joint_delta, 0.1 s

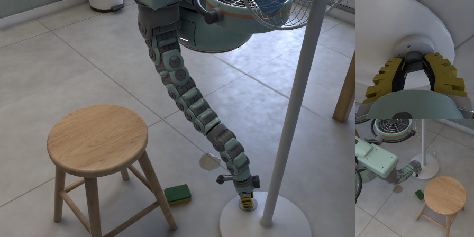R joints -83 12 -6 7 0 -17 -42, 182 419 57, -16 27 -95, -76 -64 -5, 27. Torso joints 8. Camera 948 930 1204, -49 -58 -65, -76 65 -1

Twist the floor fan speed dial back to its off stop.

R526508493487519504376493
